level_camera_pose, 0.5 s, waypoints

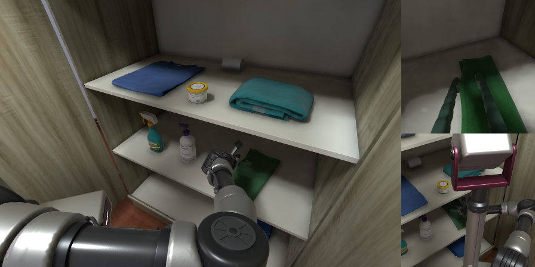R 161 606 596, 50 59 64, 80 -3 -60, 38. Camera 693, -2 61 79, 100 4 0
R540652399550559564580497440038

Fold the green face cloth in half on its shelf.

R557660423555554564577499436025
